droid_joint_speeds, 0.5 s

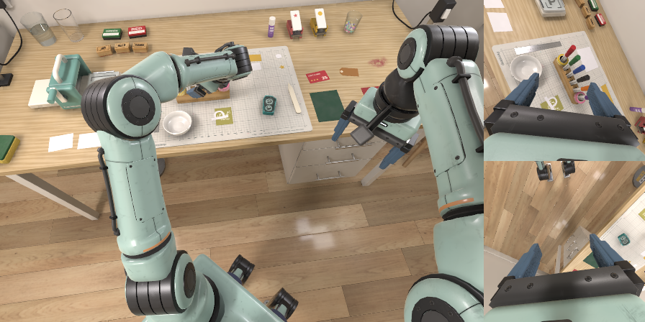R joints -47 28 -14 64 -15 92 33, 363 12 1077, 0 0 -100, 0 100 0, 94. L joints 37 21 32 91 -82 69 -50, 394 496 937, 8 69 -72, 95 16 26, 94. Torso joints 267. Camera 6 39 1529, 37 28 -89, 61 -79 0

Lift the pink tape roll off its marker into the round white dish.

[0.00, 0.00, 0.00, 0.00, 0.00, 0.00, 0.00, 0.00, -0.44, 0.59, -0.19, -0.78, -0.38, 0.26, -0.62, 0.00, 0.000]
